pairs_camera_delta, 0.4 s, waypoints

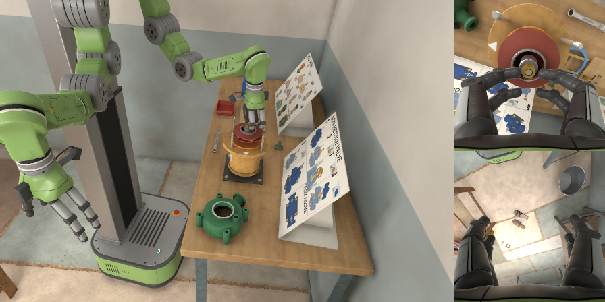R -354 143 649, -5 78 62, 92 28 -28, 126, tips 18 -74 147, 18 74 147, -18 74 147, -18 -74 147. L 98 -95 1124, 2 77 63, -18 -62 76, 24, tips 18 20 130, 18 -20 131, -18 -20 130, -18 19 130. Base. Camera 836, 5 -78 -62

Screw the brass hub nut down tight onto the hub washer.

R: position x=+0 y=+0 z=+0 index index_x=+0 index_y=+0 index_z=+0 middle middle_x=+0 middle_y=+0 middle_z=+0 ring ring_x=+0 ring_y=+0 ring_z=+0 | L: position x=-10 y=-6 z=+11 rotation rx=+2.4 ry=-41.1 rz=-32.9 grip=-10 thumb thumb_x=+0 thumb_y=-5 thumb_z=+0 index index_x=+0 index_y=+6 index_z=-1 middle middle_x=+0 middle_y=+5 middle_z=+0 ring ring_x=+0 ring_y=-5 ring_z=+0 | base forward=+0 left=+0 turn_left=+0.0
